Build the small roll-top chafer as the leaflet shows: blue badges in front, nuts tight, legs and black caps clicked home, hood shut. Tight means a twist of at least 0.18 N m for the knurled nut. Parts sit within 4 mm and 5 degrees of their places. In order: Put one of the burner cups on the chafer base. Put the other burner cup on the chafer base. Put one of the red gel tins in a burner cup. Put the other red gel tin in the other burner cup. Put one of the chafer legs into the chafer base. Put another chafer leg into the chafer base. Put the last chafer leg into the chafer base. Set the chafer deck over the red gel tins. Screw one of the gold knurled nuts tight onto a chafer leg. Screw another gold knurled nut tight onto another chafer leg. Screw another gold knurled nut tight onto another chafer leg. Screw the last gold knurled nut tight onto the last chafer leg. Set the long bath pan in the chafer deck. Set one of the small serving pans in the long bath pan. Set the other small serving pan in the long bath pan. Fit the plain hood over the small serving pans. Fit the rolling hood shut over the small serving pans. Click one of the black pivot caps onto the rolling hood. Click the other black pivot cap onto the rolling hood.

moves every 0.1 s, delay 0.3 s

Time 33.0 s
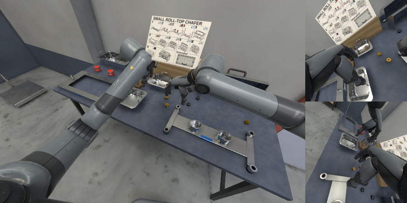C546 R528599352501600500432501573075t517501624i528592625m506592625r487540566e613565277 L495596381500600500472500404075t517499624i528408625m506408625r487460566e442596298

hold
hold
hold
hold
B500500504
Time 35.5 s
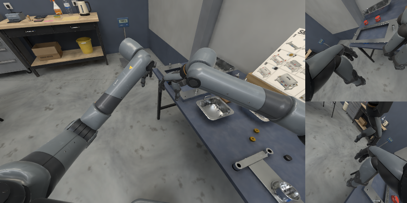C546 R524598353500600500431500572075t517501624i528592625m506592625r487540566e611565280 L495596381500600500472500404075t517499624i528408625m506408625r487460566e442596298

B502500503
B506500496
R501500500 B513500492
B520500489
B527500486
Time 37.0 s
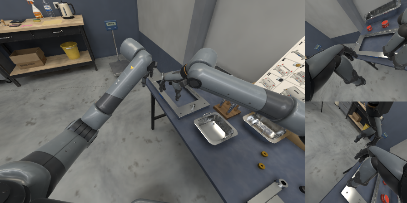C546 R525598353500600500431500573075t517501624i528592625m506592625r487540566e611565280 L495596381500600500472500404075t517499624i528408625m506408625r487460566e442596298

B567498468
B566498468
B565498468
B564498470
L500499499 B562498471
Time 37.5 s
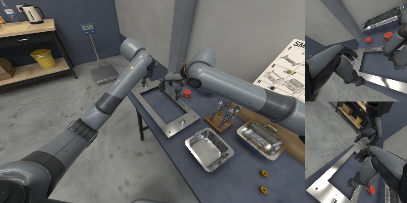C546 R525598353500600500431500573075t517501624i528592625m506592625r487540566e611565279 L495596381500600500472500404075t517499624i528408625m506408625r487460566e442596298

B557498473
B554499475
B549499478
B544499479
B539499481
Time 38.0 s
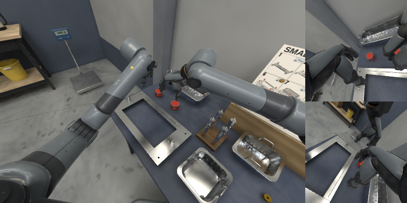C546 R525598353500600500431500573075t517501624i528592625m506592625r487540566e610565277 L495596381500600500472500404075t517499624i528408625m506408625r487460566e441596294

L499499498 B533499485
B526499488
B519499492
B512500495
B506500498
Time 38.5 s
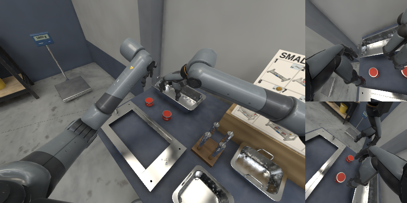C546 R525598353500600500431500573075t517501624i528592625m506592625r487540566e610565279 L495596381500600500472500404075t517499624i528408625m506408625r487460566e442596297

hold
R499499499 L500499499
hold
R500500500
hold
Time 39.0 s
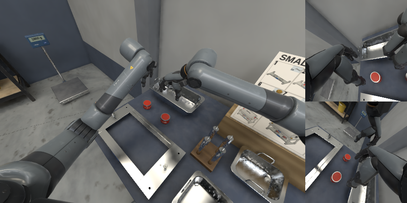C546 R525598353500600500431500573075t517501624i528592625m506592625r487540566e611565279 L495596381500600500472500404075t517499624i528408625m506408625r487460566e442596298

hold
hold
R499514499 L499513499500506500500
R499530500 L498526499500513500500
R498542500 L497533500500516500500
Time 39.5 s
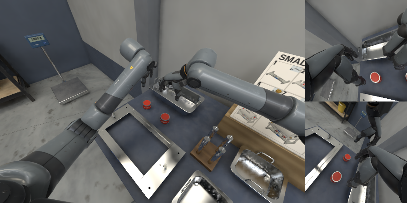C546 R525598353500600500431500573075t517501624i528592625m506592625r487540566e611565280 L495596381500600500472500404075t517499624i528408625m506408625r487460566e442596298

R498548500500499500500 L498534500500516500500
R498550499 L498534499500516500500
R499549499 L498534498500517500500
R499542499 L497536498499517500500
R499531500 L498536499499515499500
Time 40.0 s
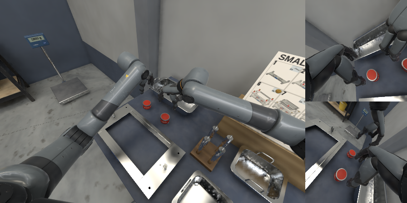C546 R524620353500600500431500572075t517501624i528592625m506592625r487540566e609575277 L494612381500600500446500416075t517499624i528408625m506408625r487460566e437601293

R499519500 L498534500500510499500
R500508500 L499527500500504500500
L500517499500501500500
L500507499
hold
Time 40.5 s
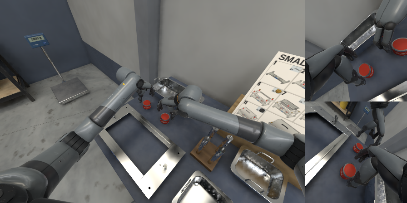C546 R523635353500600500431500572075t517501624i528592625m506592625r487540566e607582275 L493631380500600500428500430075t517499624i528408625m506408625r487460566e434604289

L500500500
hold
hold
R501505496t500501500
R501511494
R500514495t500505500i500498500m500498499
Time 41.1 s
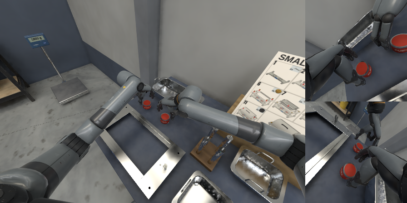C546 R523635353500600500431500572075t517501624i528592625m506592625r487540566e607582275 L493633380500600500428500430075t517499624i528408625m506408625r487460566e434605288

R499513498t500501500i500499500m500499500
R499508500t500505500i500497500m500498500
R500503500t500499500i500499500m500500501
Rm500501500
Rt500503500i500497500m500497500
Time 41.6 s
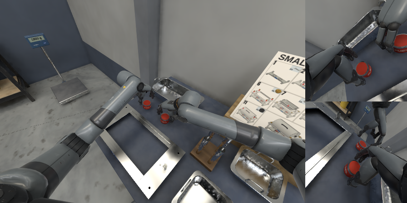C546 R523641351500600500431500572070t517504624i528591625m506591625r487540566e607585274 L493633380500600500428500430075t517499624i528408625m506408625r487460566e434605288

Rt500509500i499492500m500491500
Rt500512500i499488500m500488500
Rt500506500i499493500m500492500
Rt500507500m500497499r500500499
Rt501517498i499493499m500494498r500500497
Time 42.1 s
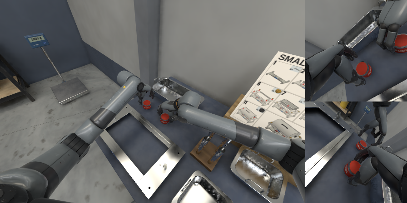C546 R523641351500600500431500572059t517509624i527584625m506585625r487540566e607585274 L493633380500600500428500430075t517499624i528408625m506408625r487460566e434605288

Rt502528494i499487498m500489497
Rt502527494i499485498m500488497r500500497
Rt503529493i499482497m500485496r500500497
Rt503527493r500500497
Rt503525494i499484497m500487497r500500497
Rt503522495i499486498m500489498r500500497
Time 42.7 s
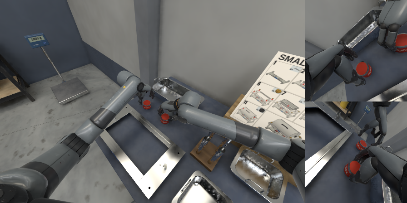C546 R523641351500600500431500572046t516517623i527580625m506579624r487540563e607585274 L493633380500600500428500430075t517499624i528408625m506408625r487460566e434605288

Rt502520496i499488498m500490498
Rt502517497i499490499m500492499r500501498 L500501499t500501500m500500499
Rt502516498 L500506497500501500500t500496500i500502500m500502499
Rm500493499r500501499 L501511495t500499500i500501500m500501500
Rt502515498r500501499 L501514496t500497500i500502500m500502500
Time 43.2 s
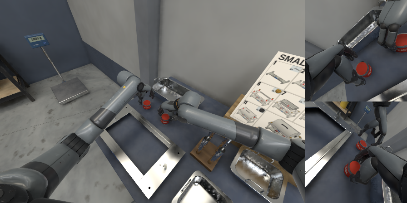C546 R523641351500600500431500572046t516516623i526579625m506578624r487541558e607585274 L493633380500600500428500430075t517499624i528408625m506408625r487460566e434605288

R500500500i499491499r500501499 L501514499t500500499i500501500m500500501
Rr500501499 L500509500i500499500m500499500
Lt500501500i500499500m500499500
Rt501517497
Lt500495501i500503500m500503500
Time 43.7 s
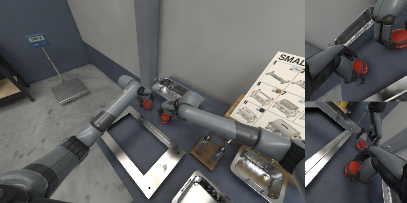C546 R523641351500600500431500572046t517515624i526579625m506578624r487542557e607585274 L494639379500600500428500431070t517497624i528410625m506409625r487460566e434606287

Lt500489500i499508500m500508500
Rt502518497i499490499m500493498 Lt500489500i499512500m500512500
Rm500492498 Lt500490500i499512500m500512500
Lt500498500i500502500m500502500
Ri499489499 Lt500488498i500505499m500505498r500500498
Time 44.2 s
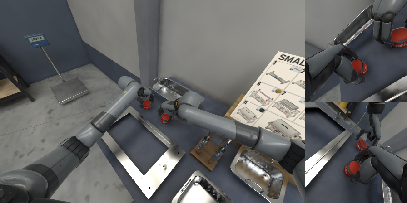C546 R523641351500600500431500572046t517516624i526579625m506578624r486543556e607585274 L494639379500600500428500431056t517488624i527417625m506416625r487460566e434607286

Lt501476495i499510498m500510497r500500497
Lt502471493i499514498m500513496
Lt503473494m500513497r500500497
Lt503472493i499516497m500516496r500500497
Lt503474494i499515498m500515497
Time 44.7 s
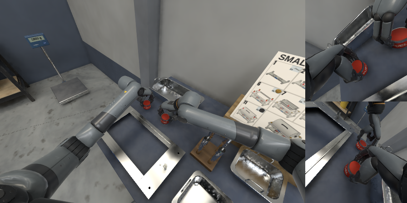C546 R523641351500600500431500572046t517516624i526579625m506578624r486543556e607585274 L494640379500600500428500431046t516483623i526421624m506420624r487460564e434607286

Lt503477495i499514498m500514497r500500497
Lt503479496i499512499m500512498
R500497500e501495502 L500497500t502482497i499509499m500510498r500499497
R500485500 L499486499t502484497m500509498
R500469500 L498473497500499500500t502485498i499508499m500508498
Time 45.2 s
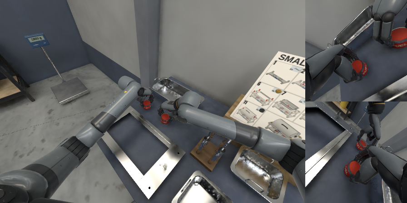C546 R523641351500600500431500572046t517516624i526579625m506578624r486543556e607585274 L494640379500600500428500431046t517484623i526422625m506421624r487459559e434607286

R500456499 L495463492500497500500t502486498r500499499
R500449499 L491457487500496500500t501485498
R499446499 L490455486500495500500t501483497i499509499m500509498r500499499
R499446500 L490455486500495500500t501481497
R500446500 L489454486500496500500i499510499
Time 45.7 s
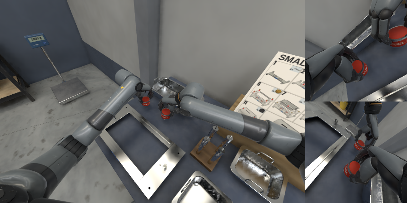C546 R523627351500600500431500572046t517516624i526579625m506578624r486543556e609580275 L492627376500600500430500429047t517484624i526422625m506421624r487458557e432605287

R500447499e501474508 L490455486499496500500
R500447499e500473508 L490454486499495500500
R500448500 L490455486499495500500
R499453500 L491460488499496500500
R500462500 L493468491500497501500
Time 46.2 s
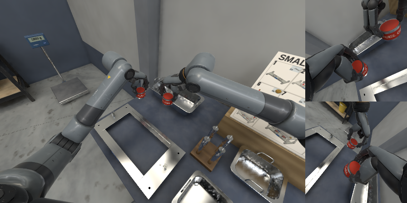C546 R524594351500600500431500572046t517516624i526579625m506578624r486543556e611564280 L486599368500600501437501422046t517484623i526422625m506421624r486457556e427601289

R500479500 L497483495
L499494498
R500499500 L500499500
Lt502482497i499509498
hold
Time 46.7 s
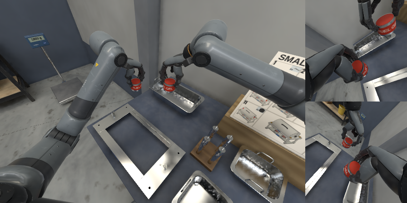C546 R523578351500600500431500572046t517516624i526579625m506578624r486543556e610557282 L483586363500600501441500420046t517484623i526422625m506421624r486457556e427597292

B495500499
B486500497
Lt503480497i499510499m500510498 B476500494
B467500490
B459501487
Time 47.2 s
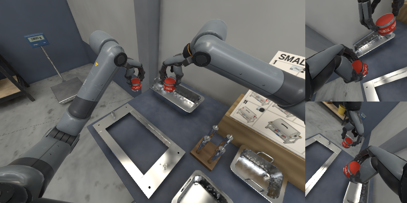C546 R523579351500600500431500572046t517516624i526579625m506578624r486543556e609557281 L483587363500600500441500420046t517484623i526422624m506421624r486457556e427597291

B452501485
Lt501481497 B446501486
B440501486
B436501483
B434501482
